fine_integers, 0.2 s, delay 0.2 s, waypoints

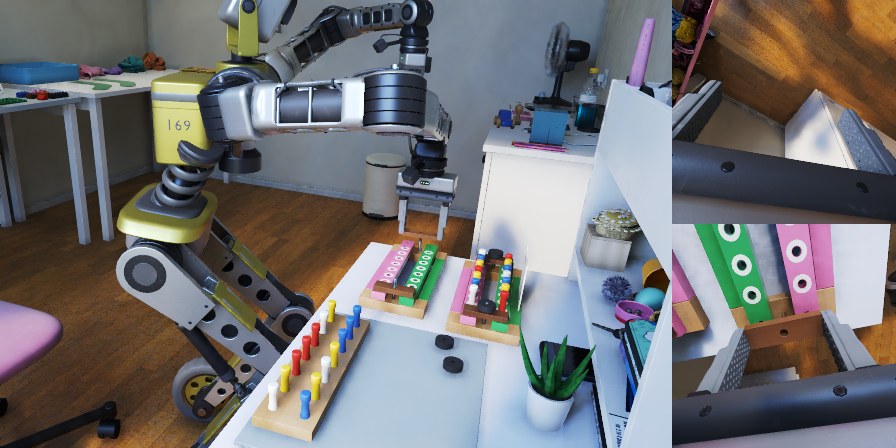R 417 -117 64, 0 0 -100, -94 35 0, 67. L 416 209 272, 0 0 -100, 0 100 0, 110. Base. Camera 199 -1128 448, 4 94 -35, 100 -2 5
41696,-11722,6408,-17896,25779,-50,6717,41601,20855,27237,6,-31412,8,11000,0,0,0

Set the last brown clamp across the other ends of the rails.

41665,-11736,4705,-17886,25771,-50,5717,41595,20854,27241,4,-31412,8,11000,0,0,2
